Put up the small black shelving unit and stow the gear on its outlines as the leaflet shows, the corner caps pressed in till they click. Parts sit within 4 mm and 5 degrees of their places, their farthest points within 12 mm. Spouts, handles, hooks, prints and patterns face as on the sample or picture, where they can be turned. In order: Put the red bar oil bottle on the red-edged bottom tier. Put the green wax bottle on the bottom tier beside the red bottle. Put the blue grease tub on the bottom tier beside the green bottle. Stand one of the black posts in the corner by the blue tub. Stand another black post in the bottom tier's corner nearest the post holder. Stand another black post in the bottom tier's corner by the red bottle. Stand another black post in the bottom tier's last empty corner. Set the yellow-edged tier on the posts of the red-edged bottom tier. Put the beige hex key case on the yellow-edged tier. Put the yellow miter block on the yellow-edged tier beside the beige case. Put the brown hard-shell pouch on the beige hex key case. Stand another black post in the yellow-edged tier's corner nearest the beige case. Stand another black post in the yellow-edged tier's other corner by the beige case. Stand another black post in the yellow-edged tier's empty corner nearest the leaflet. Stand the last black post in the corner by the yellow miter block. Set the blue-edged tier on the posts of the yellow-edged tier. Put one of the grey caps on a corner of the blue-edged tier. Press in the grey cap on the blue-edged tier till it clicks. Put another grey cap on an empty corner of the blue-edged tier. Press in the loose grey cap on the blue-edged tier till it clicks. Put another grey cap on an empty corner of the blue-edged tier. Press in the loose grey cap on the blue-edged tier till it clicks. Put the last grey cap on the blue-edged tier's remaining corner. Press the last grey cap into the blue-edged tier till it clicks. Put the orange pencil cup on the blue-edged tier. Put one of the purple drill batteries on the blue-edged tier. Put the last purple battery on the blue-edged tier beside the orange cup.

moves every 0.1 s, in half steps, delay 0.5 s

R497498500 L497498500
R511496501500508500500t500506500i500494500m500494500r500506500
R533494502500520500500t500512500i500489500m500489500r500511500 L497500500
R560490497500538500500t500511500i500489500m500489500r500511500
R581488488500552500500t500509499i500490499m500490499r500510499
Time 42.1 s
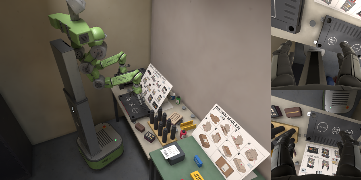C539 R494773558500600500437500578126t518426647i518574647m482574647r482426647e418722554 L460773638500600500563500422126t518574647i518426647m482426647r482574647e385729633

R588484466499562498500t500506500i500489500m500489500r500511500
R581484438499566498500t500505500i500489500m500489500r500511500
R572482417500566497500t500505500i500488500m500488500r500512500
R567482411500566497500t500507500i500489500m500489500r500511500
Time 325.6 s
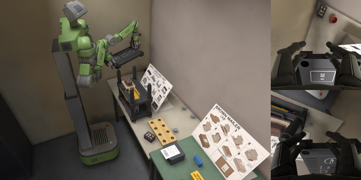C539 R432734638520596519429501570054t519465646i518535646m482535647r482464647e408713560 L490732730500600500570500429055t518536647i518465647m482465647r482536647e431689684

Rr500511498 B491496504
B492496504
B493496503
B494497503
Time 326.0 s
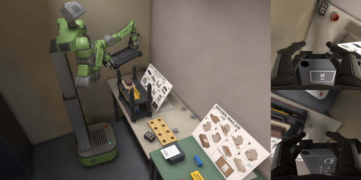C539 R428734636520596519428501570054t519465646i518535646m482536647r482464647e405713558 L485732729500600500571500430055t518536647i518465647m482465647r482536647e426689682

B495498502
Rm500505501 B497499501
hold
B499499501
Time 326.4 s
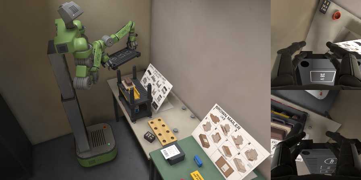C539 R425734633520596519428501569054t519465646i518535646m482536646r482464647e403713556 L481731727500600501572500431055t518536647i518465647m482465647r482535647e423689679

Rr500511498 B497498502
B495497502
B493497503
B492496503
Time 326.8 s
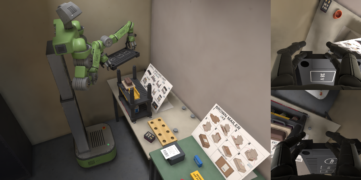C539 R423734632520596519427501569054t519465646i518535646m482536646r482464647e401713554 L478731726500600501572500431055t518536647i518465647m482465647r482535647e420689678

Rm500504501 B491496504
B491496504
B492496504
B494496503
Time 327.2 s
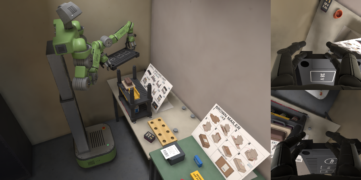C539 R423734632520596519427501568054t519465646i518535646m482536646r482464647e400713553 L477732726500600500573500431055t518536647i518465647m482465647r482535647e419689677

B496498501
Rm500504502
hold
hold
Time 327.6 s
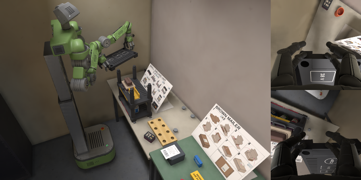C539 R418734629520596520426501567054t519465646i518535646m482536646r482464647e398713551 L472731724500600501573500432055t518536647i518465647m482465647r482535647e415689675

Rm500504501 Lm500506499
Lr500508500
Rr500512498
hold
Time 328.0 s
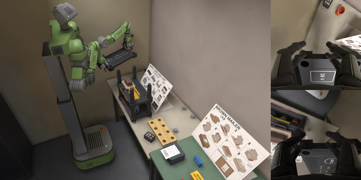C539 R417734628519596520426501567054t519465646i518535646m482536647r482464647e397713550 L470731723500600501574500432055t518536647i518465647m482465647r482536647e414689674

Rm500504500
hold
hold
hold
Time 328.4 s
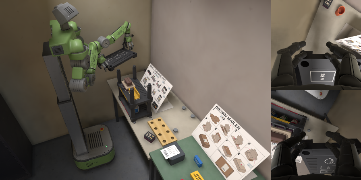C539 R417734629519596520426501567054t519465646i518535646m482536647r482464647e397713550 L471732723500600500574500432055t518536647i518465647m482464647r482535647e413689674

B499499501
B497499501
B495498502
B494497502
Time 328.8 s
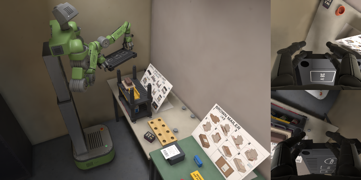C539 R417734628519596520426501567054t519465646i518535646m482536647r482464647e397713550 L471731723500600501574500432055t518536647i518465647m482464647r482535647e414689674

Rm500503501 Lm500506498 B493496503
B492496503
B491496504
Lm500506499 B491496504
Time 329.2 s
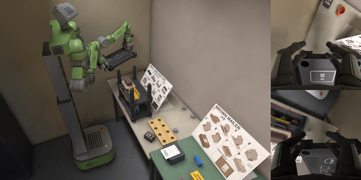C539 R417734628519596520426501567054t519465646i518535646m482536647r482464647e396713549 L470732723500600501574500433055t518536647i518465647m482464647r482535647e413689674

B491495504
B491495504
B491495504
B491496504
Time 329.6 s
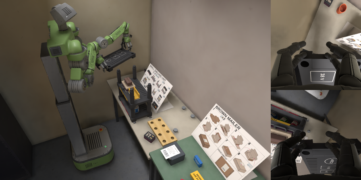C539 R414734626519596520425501566054t519465646i518535646m482536647r482464647e394713547 L466731721500600501574500433055t518536647i518465647m482464646r482535646e410689672

B491496504
B492496503
B494497502
Lm500506500 B496498502
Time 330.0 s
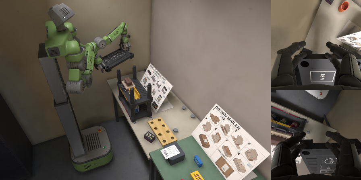C539 R410734624519596520424501565054t519465646i518535646m482536647r482464647e392713545 L462732720500600500575500434055t518536647i518465647m482464646r482535646e406689669

Rr500513497 B497499502
hold
B499499500
Rm500502500 B498499500
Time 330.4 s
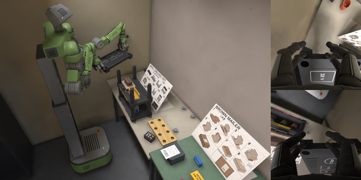C539 R407734621519596521424501565054t519465646i518535646m482536647r482464647e389713542 L457731718500600500576500435055t518536647i518465647m482464646r482535646e402689667

Rr500513498 B497498501
B496498502
B494497503
B492497503
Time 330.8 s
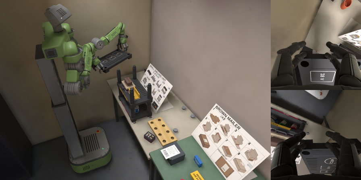C539 R406734621519596521423501564054t519465646i518535646m482536647r482464646e389713542 L456732717500600501576500435055t518536647i518465647m482464647r482535646e401689666

Lm500507499r500509501 B492496504
Rm500502501 B491496504
B491495504
Lm500506498 B490495504
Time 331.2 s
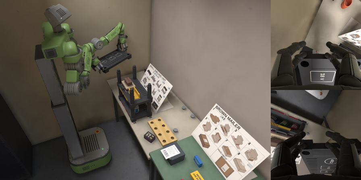C539 R405734620519596521423501564054t519465646i518535646m482536646r482464646e388713541 L455732717500600501576500435055t518536647i518465647m482464647r482535646e400689665

Rm500502501 Lr500508500 B491495504
B491495504
Rr500514498 B491496504
B491496504
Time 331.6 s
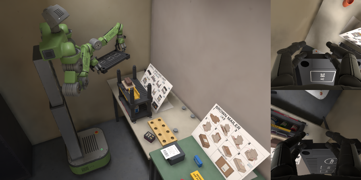C539 R402734618518596521423501563054t519465646i518535646m482536646r482464646e386713538 L450731715500600501577500436055t518536647i518465647m482465647r482536647e396689663

Lm500506499 B493497503
B494497502
B496498502
B497498501
